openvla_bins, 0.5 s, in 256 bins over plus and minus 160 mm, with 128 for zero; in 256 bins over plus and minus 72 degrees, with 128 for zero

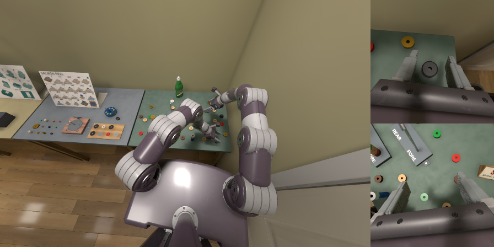R 171 -129 919, -50 17 85, 50 -74 44, 94. L 249 103 917, 74 46 50, -19 85 -50, 56. Base. Camera 908, 0 -52 -86

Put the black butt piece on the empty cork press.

128 128 128 128 128 128 255 127 144 155 128 128 128 152 128 128 128
